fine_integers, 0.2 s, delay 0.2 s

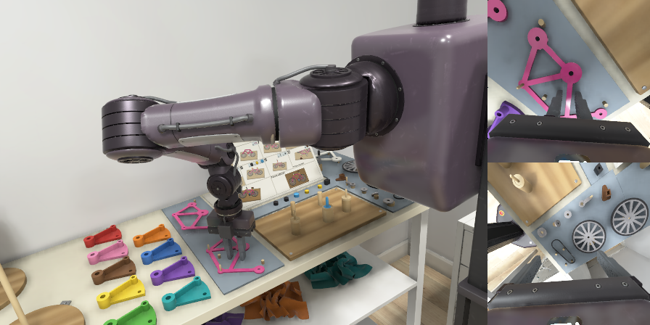R 360 -293 945, -1 1 -100, 84 -55 -1, 110. L 395 264 818, 0 0 -100, -77 -64 0, 24. Base. Camera -305 587 1376, 81 -44 -37, -52 -84 -13
35971,-29303,94459,-27566,-14903,56,11000,39545,26391,81804,-28430,13323,30,2371,0,0,0

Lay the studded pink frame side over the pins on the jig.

35969,-29286,94463,-27560,-14900,52,11000,39557,26396,81766,-28430,13312,30,0,4,-1,-1
